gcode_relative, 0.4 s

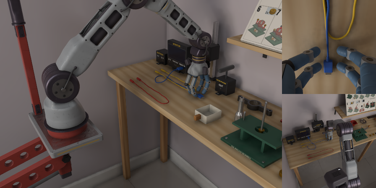R 914 -96 21, 0 0 -100, 100 0 0, 31, tips 18 -24 146, 18 23 146, -18 23 147, -18 -23 147. Base. Camera 38 -1042 655, 46 77 -45, 85 -53 -3

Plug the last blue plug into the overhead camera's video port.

G91 G1 X0.2 Y-0.1 Z-5.3 A0.0 B0.0 C0.0 S28.2
M100 (thumb) 0.0 2.0 0.0
M100 (index) 0.0 -2.7 -0.1
M100 (middle) 0.0 -3.5 -0.8
M100 (ring) 0.0 3.9 0.2
